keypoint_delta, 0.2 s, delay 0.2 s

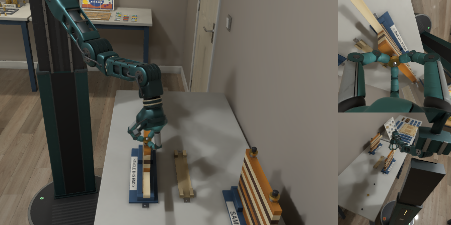R -36 639 902, -14 97 22, -51 -26 82, 22, tips 0 -21 136, 17 10 136, -16 9 135. Base. Camera 864, 3 50 87, 100 -6 0

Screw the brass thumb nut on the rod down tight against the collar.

R483500495514495520562503503t500506497i491494494m508495494 B500500500
